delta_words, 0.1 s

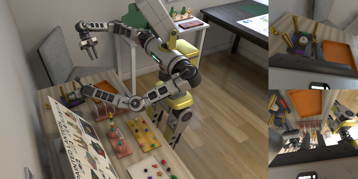R -267 746 1225, 36 82 -44, 77 1 64, 24. L -363 902 1079, -49 55 68, 81 1 58, 14. Base. Camera 1003, -1 64 77, 100 1 0

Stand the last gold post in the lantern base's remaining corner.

R right 12 up 2 near 14 ccw 9 tipleft 1 L right 1 down 1 tipnear 2 tipright 1 open 18
